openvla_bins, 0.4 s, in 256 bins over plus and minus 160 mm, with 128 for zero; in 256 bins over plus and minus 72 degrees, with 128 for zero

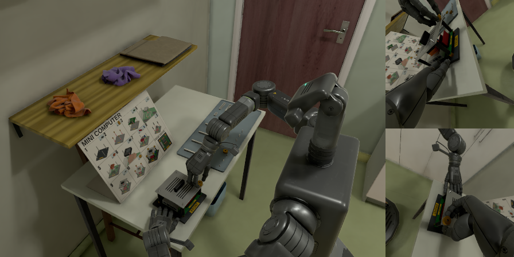R 27 206 1150, 0 77 64, -73 44 -52, 25, tips 15 27 124, 24 65 125, 6 68 125, -10 40 65, -21 39 58. L -112 399 1089, -18 70 70, -14 68 -72, 30, tips 55 -104 74, 27 -143 96, 5 -154 102, -18 -145 97, -40 -123 85. Base. Camera 990, 0 -77 -64

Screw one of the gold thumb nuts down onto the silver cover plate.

127 128 128 128 116 118 47 128 127 128 128 129 128 128 123 128 128 128 128 128 128 128 128 128 128 128 128 128 39 128 128 128 127 129 129 128 128 128 128 128 128 128 128 128 128 128 128
